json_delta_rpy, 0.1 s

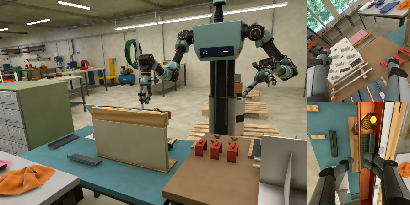R 618 -283 350, 20 2 -98, 98 3 20, 23, tips 0 -21 146, 12 19 146, -12 19 146. L 537 287 426, 91 -14 -39, -34 -79 -51, 126, tips 0 75 145, 12 -74 147, -12 -74 147. Base. Camera 1598 338 614, -84 -49 -23, -49 87 -6

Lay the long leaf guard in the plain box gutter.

{"right": {"position": {"x": -17.8, "y": 0.1, "z": -14.0}, "rotation": {"roll": -0.5, "pitch": -0.1, "yaw": -0.2}, "grip": 0.20}, "left": {"position": {"x": -0.5, "y": -0.2, "z": 0.3}}}
